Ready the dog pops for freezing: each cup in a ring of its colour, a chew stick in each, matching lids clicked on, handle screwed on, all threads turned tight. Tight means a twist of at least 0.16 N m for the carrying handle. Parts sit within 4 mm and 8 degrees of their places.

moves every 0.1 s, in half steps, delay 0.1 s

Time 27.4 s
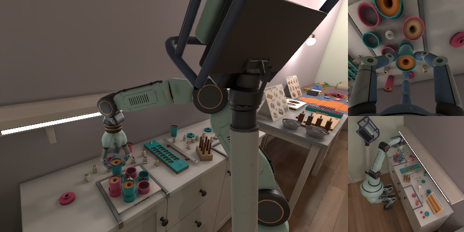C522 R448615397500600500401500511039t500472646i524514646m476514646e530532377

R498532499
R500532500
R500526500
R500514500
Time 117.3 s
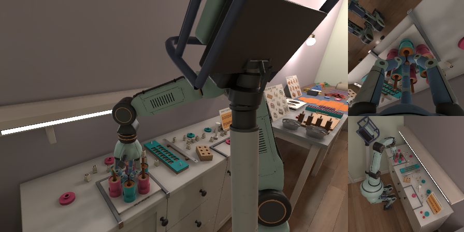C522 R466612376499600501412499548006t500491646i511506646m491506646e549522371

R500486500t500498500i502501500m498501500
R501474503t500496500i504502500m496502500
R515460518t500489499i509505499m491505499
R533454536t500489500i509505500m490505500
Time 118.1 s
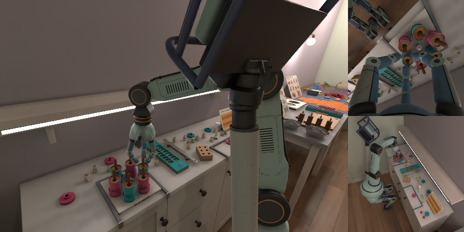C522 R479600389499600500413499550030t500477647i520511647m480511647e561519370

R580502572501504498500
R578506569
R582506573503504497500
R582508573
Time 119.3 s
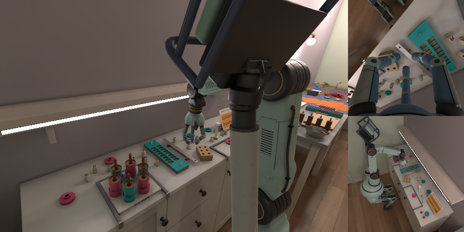C522 R532606435501600500417501555030t500477647i520511647m480512647e570516361

R580518570
R582520571501504498500
R580520570
R580520570
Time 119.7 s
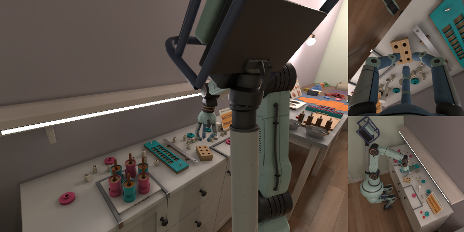C522 R549610450500600500418500557030t500477647i520511647m480512647e566518368

R582520571501502498500
R580522570
R581524568503502499500
R579524568
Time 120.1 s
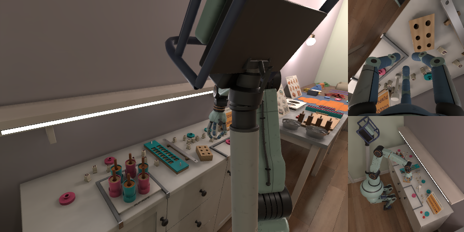C522 R567614465500600499419501558030t500477647i520511647m480512647e565521382

R581524568501502498500
R580526570
R580528570
R578530565
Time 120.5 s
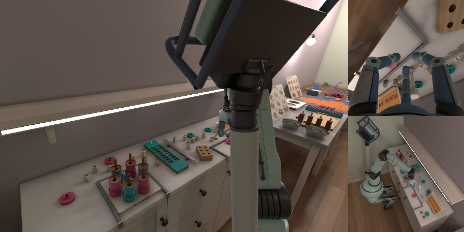C522 R585619480500600499419501559030t500477647i520511647m480512647e570527397

R569530558
R559528551
R541524536502500501500
R521518519
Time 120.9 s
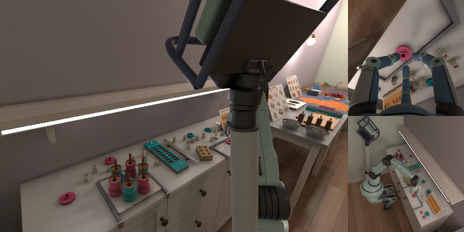C522 R599625492500600499419501559030t500477647i520511647m480512647e577535411

R510510509
hold
hold
R498500499
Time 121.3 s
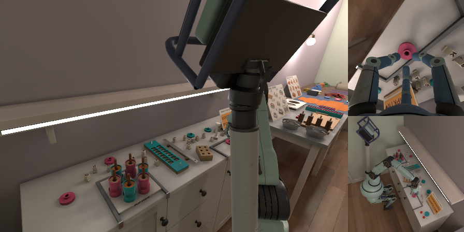C522 R601627494500600500419500559030t500477647i520511647m480512647e579538414

hold
hold
hold
R498514499
R496528499
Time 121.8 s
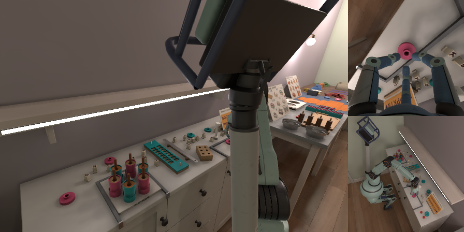C522 R601627494500600500419500559030t500477647i520511647m480512647e579537414

R496534499
R498532499
R500528500
R500520500
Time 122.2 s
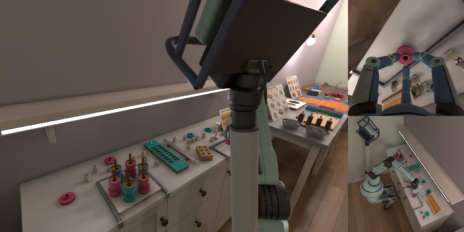C522 R600634493500600500419500559030t500477647i520511647m480512647e578539415

hold
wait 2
R500504500t500505500i496498500m504498500
R500506500
Rm504497500
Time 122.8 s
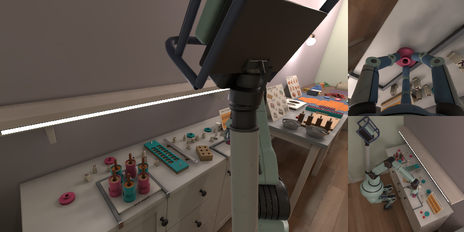C522 R600636493500600500419500559029t500478647i520511646m480511647e578539416

Rt500505500i496498500m505497500
Rt500504500i496498500
R500504500t500499500m505498500
R500496500i499500500m505497500
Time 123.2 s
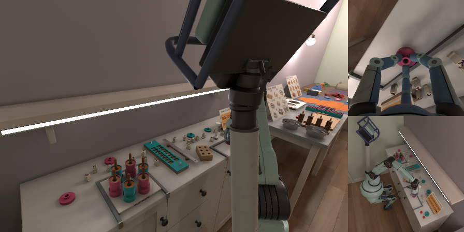C522 R600636493500600500419500559020t500483647i516509647m484509647e578539416

R500484500m506497500
R500468500t500502499i498499499m503499498
R497458495t500506498i494496497m505497496
R481450479t500509497i491494496m506495495
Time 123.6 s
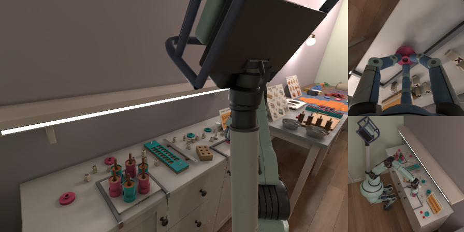C522 R600632493500600500419500559019t500481647i515509647m487508648e578538415

R460448462
R440456445t500507497i493495496
R425466434
R418476429500502500500t500508497i492494496m507495497
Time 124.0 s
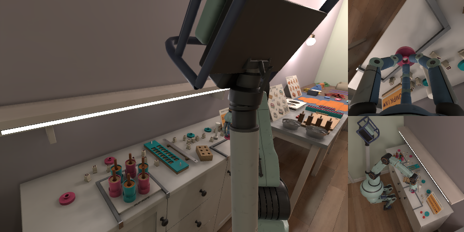C522 R592622486500600500419500559016t500482647i513508646m488507646e574531405

R418482429t500509496i492493495m508494496
R416484429497502501500t500510496i491492495m509494495
R418484429497502501500
R420486430499502502500
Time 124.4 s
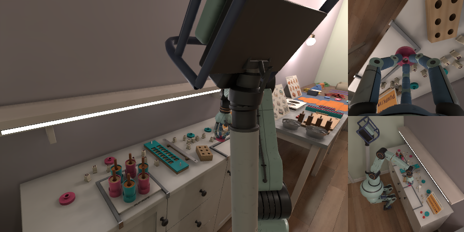C522 R574618470501600501420500560016t500482647i513508646m488507646e567523389

R418486429499502502500
R416486429
R417486431497502501500
R416486429m507493496
